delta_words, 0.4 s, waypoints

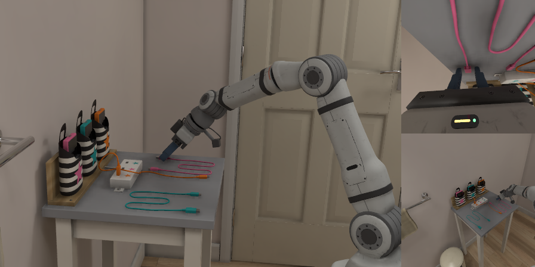R -90 543 1590, -63 76 13, -18 3 -98, 31. Base. Camera 1409, 1 28 96, 100 -3 0

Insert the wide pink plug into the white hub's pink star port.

R right 0 close 31 B500500500
